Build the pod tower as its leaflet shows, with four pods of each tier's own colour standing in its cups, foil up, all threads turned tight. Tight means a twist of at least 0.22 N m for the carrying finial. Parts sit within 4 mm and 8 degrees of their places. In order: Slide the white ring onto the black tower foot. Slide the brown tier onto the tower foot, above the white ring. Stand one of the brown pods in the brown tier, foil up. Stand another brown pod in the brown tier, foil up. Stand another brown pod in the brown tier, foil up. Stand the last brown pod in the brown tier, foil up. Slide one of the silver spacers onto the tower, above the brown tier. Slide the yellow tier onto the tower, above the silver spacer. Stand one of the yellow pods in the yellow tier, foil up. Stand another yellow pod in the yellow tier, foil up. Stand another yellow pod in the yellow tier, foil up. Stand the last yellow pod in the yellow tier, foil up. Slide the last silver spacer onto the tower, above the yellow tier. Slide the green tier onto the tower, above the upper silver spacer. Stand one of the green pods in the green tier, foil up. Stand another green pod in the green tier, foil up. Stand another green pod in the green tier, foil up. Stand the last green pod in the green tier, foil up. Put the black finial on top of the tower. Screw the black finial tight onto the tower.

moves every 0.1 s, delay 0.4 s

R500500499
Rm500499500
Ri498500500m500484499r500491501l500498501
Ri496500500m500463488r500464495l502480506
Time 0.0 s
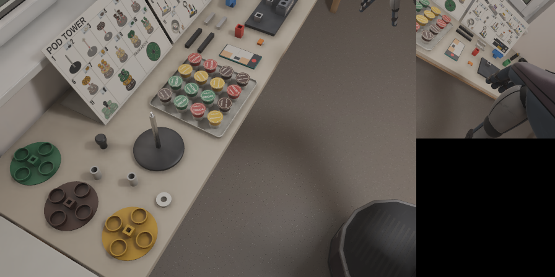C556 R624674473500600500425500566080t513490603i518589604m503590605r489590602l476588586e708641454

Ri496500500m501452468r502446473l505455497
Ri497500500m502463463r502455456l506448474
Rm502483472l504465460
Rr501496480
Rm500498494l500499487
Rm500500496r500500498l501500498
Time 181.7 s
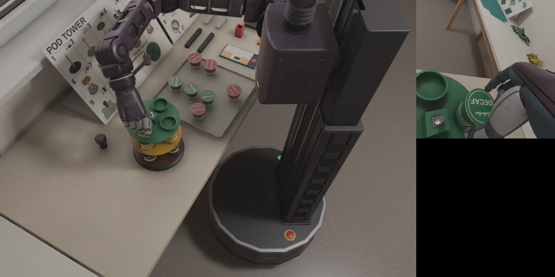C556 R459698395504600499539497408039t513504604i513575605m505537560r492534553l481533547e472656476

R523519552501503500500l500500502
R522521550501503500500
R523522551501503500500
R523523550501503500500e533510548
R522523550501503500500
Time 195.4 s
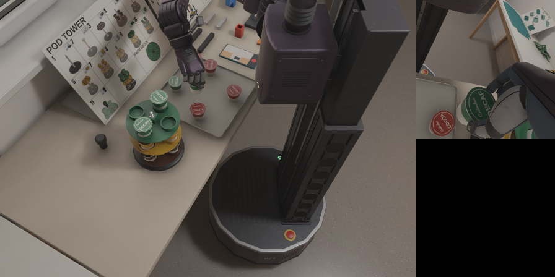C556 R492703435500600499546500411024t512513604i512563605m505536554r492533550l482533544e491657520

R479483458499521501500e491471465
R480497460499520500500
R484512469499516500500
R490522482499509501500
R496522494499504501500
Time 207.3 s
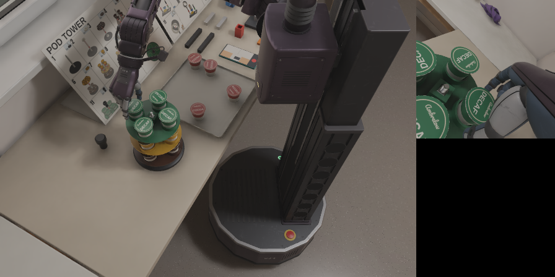C556 R451700410501600497462498407039t513503604i513575606m505536560r491534552l482533547e478647496

R501497499t500505500i500496500
R501485499r500500501l500500501
R500472499
R491470499t499500500i500501500
R481480499t500504500i500496500r500500499l500500499
R469503500501500500500t500502500i500497500r500501500l501500500e494508489
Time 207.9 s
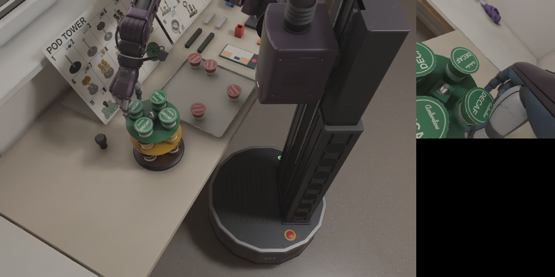C556 R451699410501600497462498407036t513506604i513573606m505537562r492533555l482533550e478647496

R462525501t501504500i500496500l500500499e490519485
R459538501501501500500t501500500i500500499l500500501
R460539501501501501500t500499500
R461540501t500499500i500501500
R463542501501501502500r500499500
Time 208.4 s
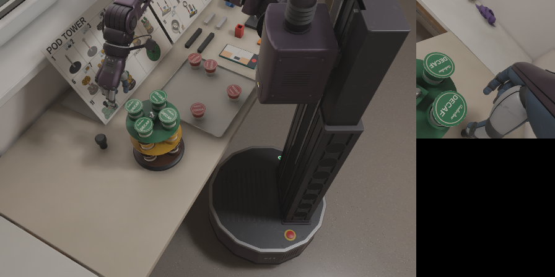C556 R442692411501600498463499407030t512510604i513569606m505537562r492534555l482533550e478645494

R473548500501501501500
R486550499e498530486
R496545499l500500499e499523490
R499533499e501518495
R501519499
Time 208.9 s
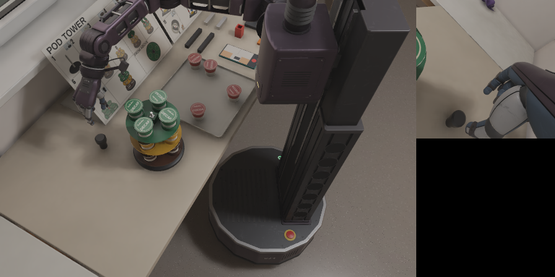C556 R422712412501600499461500408030t513510604i513569605m505537562r492534556l482533551e473660484

hold
hold
hold
R499506497
R498512494
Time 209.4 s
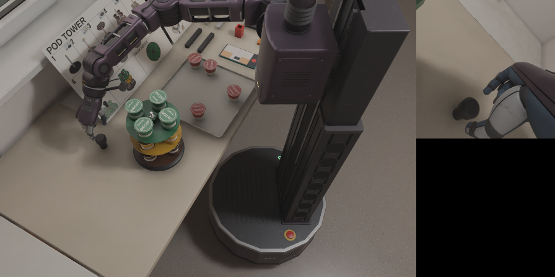C556 R420730411500600500461500408030t513510604i513569605m505537562r492533556l482533550e473672479

R498517494
R500516497
R501514500
R501510500
hold
hold
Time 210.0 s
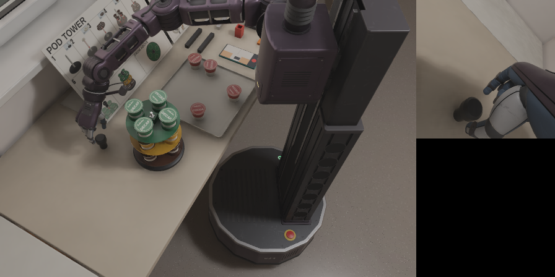C556 R419733410500600500461500408030t513510604i513569605m505537562r492533556l482533550e473675477

hold
Rt500506500i500494500
Rt500512500i500488500
Rt500512500i500488500
Rt500511500i500489500
Rt500501499i500497499
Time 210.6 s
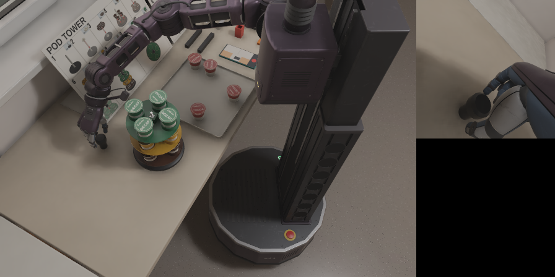C556 R419738410500600500461500408030t513510604i513569605m505537562r492533556l482533550e473678476

Rt500506498i501491497m500500499r500501499l501500499
Rt501512497i502486496m500500497r500500497l501500498
R501500499t501515496i502486496
R501497499t502517496i502486496m500500497l501500498
R501484499m500500497r500500498l501500498
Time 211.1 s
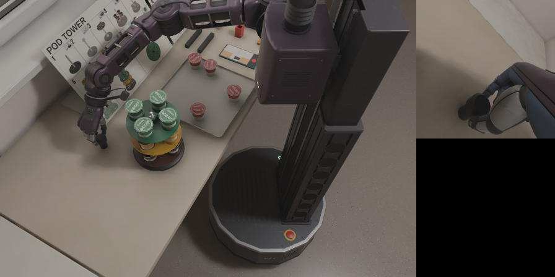C556 R419738410500600500461500408018t513518605i512560606m505537562r492533556l482533550e473678476

R500467499r500500498
R501451500t501515497m500500497r500500498l500500498e498469509
R501442500e497464506
R503439499500499500500m500500498r500500498l500500498e499464505
R505439498500497500500t501516496m500500498r500500498e501468504
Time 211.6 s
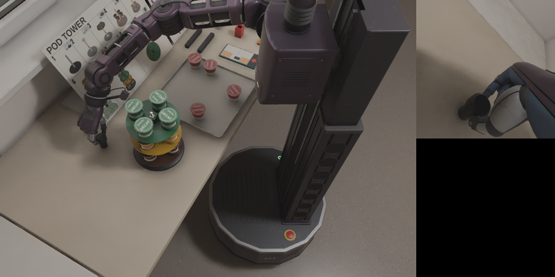C556 R419736410500600500461500408017t513518604i513558605m506537558r492533553l483533547e473676477

R511440498500493500500e502469504
R518443498500489500500
R528447496500483500500m500501499r500501499l500501499
R537452495500478499500
R545460494501472499500
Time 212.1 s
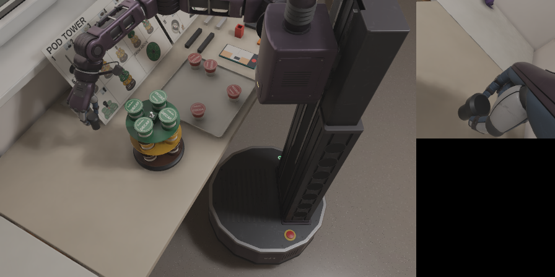C556 R420709410500600500462500407017t513518604i513558605m506537555r492533550l482533545e472660480

R551468494501468499500e503488503
R554478493500466499500r500501499l500501499e503488502
R552488493500467499500e503490501
R539504495500475499500
R524516497500485499500
